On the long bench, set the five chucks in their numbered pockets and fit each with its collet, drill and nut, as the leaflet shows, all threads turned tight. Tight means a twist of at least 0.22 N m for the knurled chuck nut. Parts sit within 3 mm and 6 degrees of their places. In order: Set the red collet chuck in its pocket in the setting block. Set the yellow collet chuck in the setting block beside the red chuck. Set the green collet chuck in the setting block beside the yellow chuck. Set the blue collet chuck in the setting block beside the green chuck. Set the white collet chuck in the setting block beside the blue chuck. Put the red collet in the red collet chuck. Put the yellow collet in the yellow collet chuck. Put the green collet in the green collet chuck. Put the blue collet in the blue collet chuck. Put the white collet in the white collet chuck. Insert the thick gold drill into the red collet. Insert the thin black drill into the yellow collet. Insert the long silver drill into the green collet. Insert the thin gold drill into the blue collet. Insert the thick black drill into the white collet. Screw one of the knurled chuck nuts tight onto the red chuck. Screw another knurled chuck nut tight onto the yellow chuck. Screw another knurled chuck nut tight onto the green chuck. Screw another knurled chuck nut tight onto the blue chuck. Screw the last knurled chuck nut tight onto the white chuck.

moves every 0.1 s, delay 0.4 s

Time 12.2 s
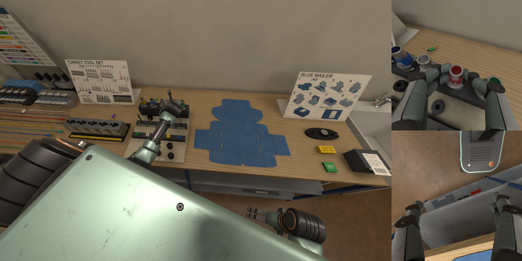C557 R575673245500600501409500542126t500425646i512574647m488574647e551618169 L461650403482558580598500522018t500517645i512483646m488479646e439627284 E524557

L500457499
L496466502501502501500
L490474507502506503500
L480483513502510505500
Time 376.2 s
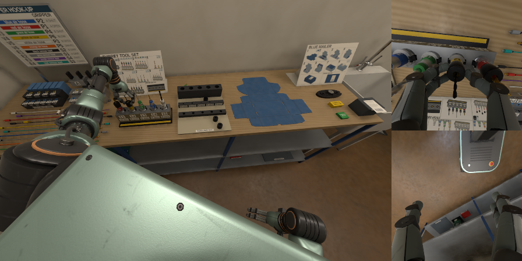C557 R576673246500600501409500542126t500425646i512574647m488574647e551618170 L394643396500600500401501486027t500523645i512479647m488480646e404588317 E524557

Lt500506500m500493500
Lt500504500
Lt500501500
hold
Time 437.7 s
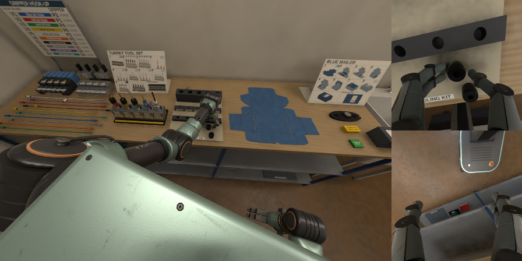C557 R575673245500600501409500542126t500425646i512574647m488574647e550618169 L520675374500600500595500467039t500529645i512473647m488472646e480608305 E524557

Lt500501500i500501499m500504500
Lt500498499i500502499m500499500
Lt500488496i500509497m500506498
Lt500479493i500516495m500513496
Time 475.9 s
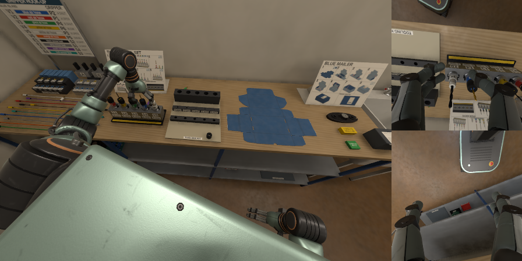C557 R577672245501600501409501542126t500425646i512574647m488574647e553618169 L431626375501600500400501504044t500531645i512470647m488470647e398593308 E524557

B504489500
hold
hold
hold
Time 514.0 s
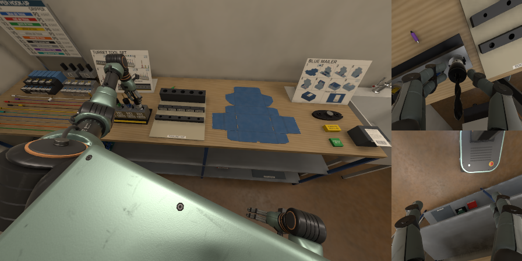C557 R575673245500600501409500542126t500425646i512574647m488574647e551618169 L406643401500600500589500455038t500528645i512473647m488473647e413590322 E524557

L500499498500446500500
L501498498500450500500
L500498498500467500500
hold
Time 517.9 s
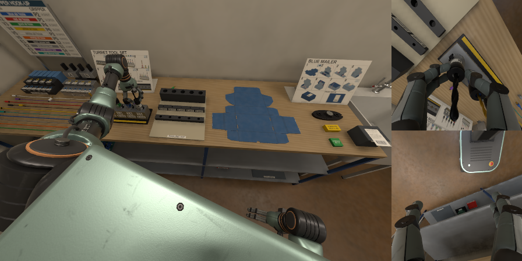C557 R575673246500600501409500542126t500425646i512574647m488574647e551618170 L406643401500600500423500436026t500522645i512481646m488478647e412590322 E524557

hold
L500499500501522500500
L500499500501544500500
L500500500500554500500
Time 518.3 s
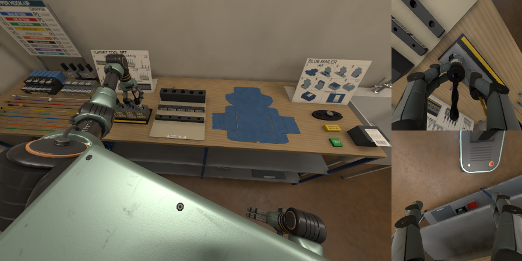C557 R575673246500600501409500542126t500425646i512574647m488574647e551618170 L406643401500600500423499436026t500522645i512481646m488478647e412590322 E524557

L501500500500556500500
L501500500500556499500
L501500500500553499500
L501500499501533500500
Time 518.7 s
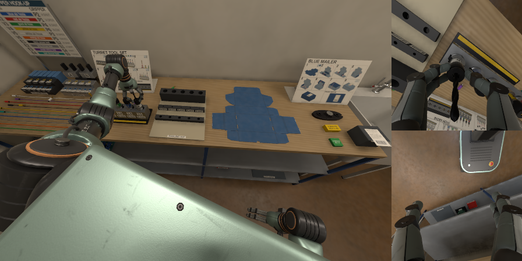C557 R575673246500600501409500542126t500425646i512574647m488574647e551618170 L406643401499600500408500462026t500522645i512481646m488478647e412590322 E524557

L501499498501514500500i500521492m500518494
hold
hold
hold
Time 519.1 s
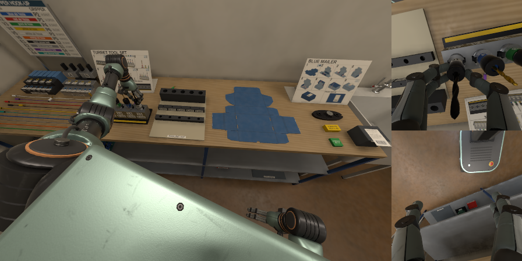C557 R575673246500600501409500542126t500425646i512574647m488574647e551618170 L406643401500600500408500538025t500522645i512479646m488480646e412590322 E524557

hold
hold
Lt500487495i500511496m500509497
Lt500499500i500501500m500501500
Lt500501500i500499500m500499500
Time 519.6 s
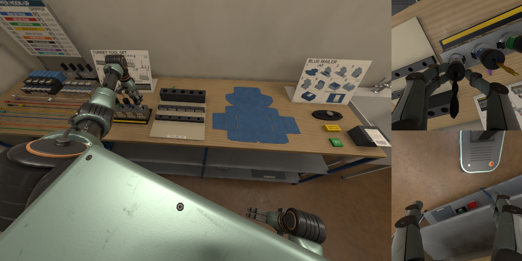C557 R575673245500600501409500542126t500425646i512574647m488574647e551618169 L406643401500600500412500548026t500522645i512479646m488480646e412590321 E524557

Lt500502500i500498500m500497500
Lt500503500i500496500m500496500
L500499499t500506500i500493500m500492500
Lt500506500m500493500
Lt500504500
Lt500501500
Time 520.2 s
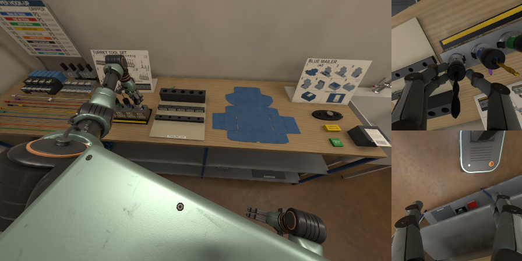C557 R575673245500600501409500542126t500425646i512574647m488574647e551618169 L406643401500600500413500549031t500526646i512476647m488478647e412590321 E524557

hold
L501494498
L501488498
L500476498
L500462499501500500500
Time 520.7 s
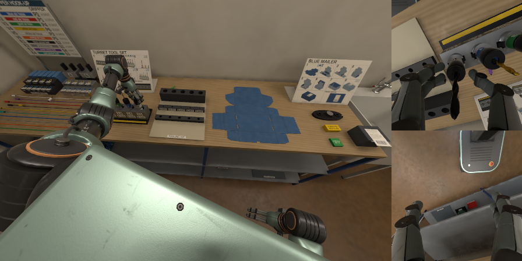C557 R575673245500600501409500542126t500425646i512574647m488574647e551618169 L406644401500600500413500549044t500531646i512470647m488470647e412590321 E524557

L500453499504500500500
L500454498510500500500
L500455496512500499500
L500453496510500499500
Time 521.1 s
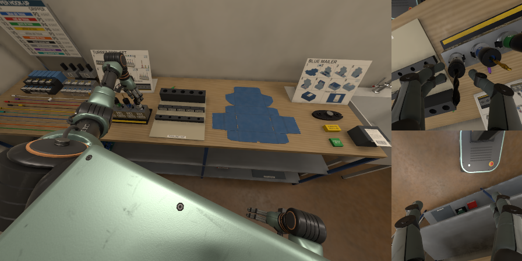C557 R575673245500600501409500542126t500425646i512574647m488574647e551618169 L406639400500600500413500549044t500531646i512470647m488470647e411589321 E524557

L500455498506500499500
L501462499
L502472499
L501481499
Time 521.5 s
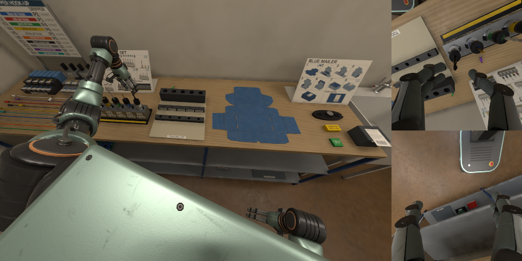C557 R575673245500600501409500542126t500425646i512574647m488574647e551618169 L406620401500599512413494549044t500531646i512470647m488470647e401585317 E524557

L500489499
hold
hold
L501499498
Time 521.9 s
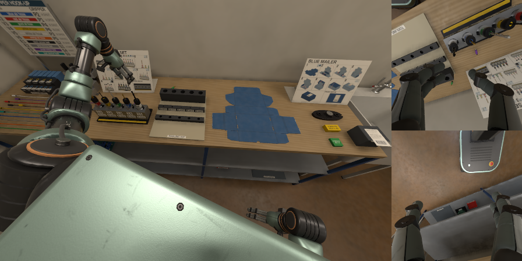C557 R576673246500600501409500542126t500425646i512574647m488574647e551618170 L406605401501598517413492549044t500531646i512470647m488470647e399580319 E524557

hold
hold
hold
hold
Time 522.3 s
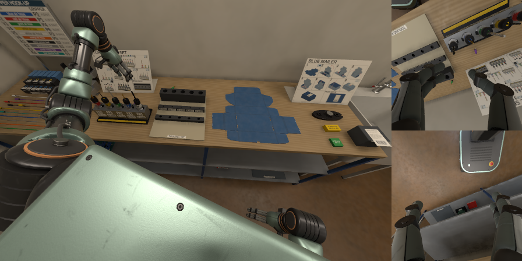C557 R575673245500600501409500542126t500425646i512574647m488574647e551618169 L406602401501599517413493548044t500531646i512470647m488470647e400579319 E524557

hold
hold
hold
hold
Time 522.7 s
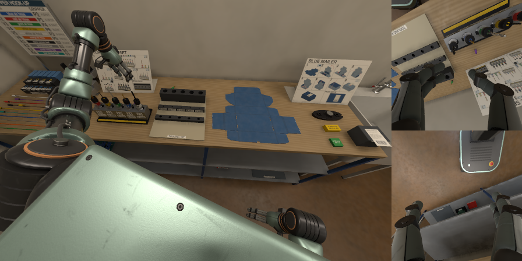C557 R575673245500600501409500542126t500425646i512574647m488574647e551618169 L406602401501599517413493548044t500531646i512470647m488470647e400579319 E524557

hold
hold
hold
hold
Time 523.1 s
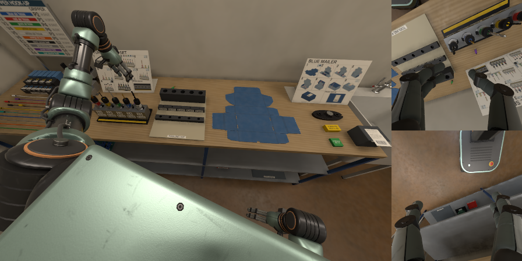C557 R575673245500600501409500542126t500425646i512574647m488574647e551618169 L406602401501599517413493549044t500531646i512470647m488470647e400579319 E524557

hold
hold
hold
hold
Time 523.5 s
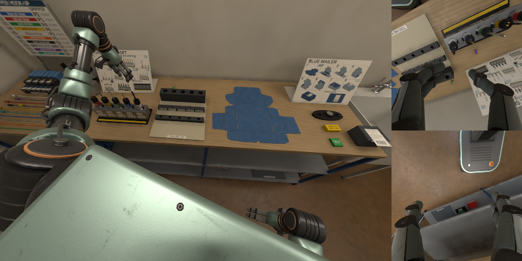C557 R575673245500600501409500542126t500425646i512574647m488574647e551618169 L406602401501599517413493548044t500531646i512470647m488470647e400579319 E524557

done
